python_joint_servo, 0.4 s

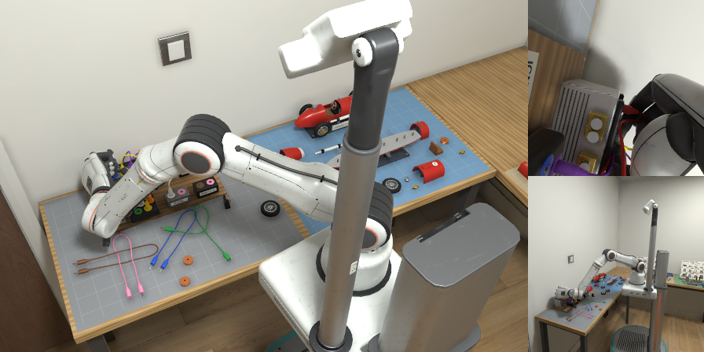R joints -45 62 80 101 -76 -89, 731 302 91, 47 -80 -38, 88 47 10, 0, tips 20 54 155, 26 77 158, 9 64 90, -15 61 80, -32 59 73. Torso joints 579. Base. Camera -463 567 1269, 58 -36 -73, -54 -84 -1
arm.servo_j([-0.784, 1.084, 1.393, 1.769, -1.323, -1.554])
arm.gripper.move(0.000)
arm.move_thumb(0.020, 0.054, 0.155)
arm.move_index(0.026, 0.077, 0.158)
arm.move_middle(0.009, 0.064, 0.090)
arm.move_ring(-0.015, 0.061, 0.080)
arm.move_little(-0.032, 0.059, 0.073)
torso.move(0.579)
base.move(0.000, 0.000, 0.000)

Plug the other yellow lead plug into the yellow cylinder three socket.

arm.servo_j([-0.785, 1.088, 1.389, 1.771, -1.331, -1.553])
arm.gripper.move(0.011)
arm.move_thumb(0.025, 0.043, 0.155)
arm.move_index(0.025, 0.089, 0.156)
arm.move_middle(0.008, 0.062, 0.100)
arm.move_ring(-0.015, 0.058, 0.088)
arm.move_little(-0.030, 0.057, 0.080)
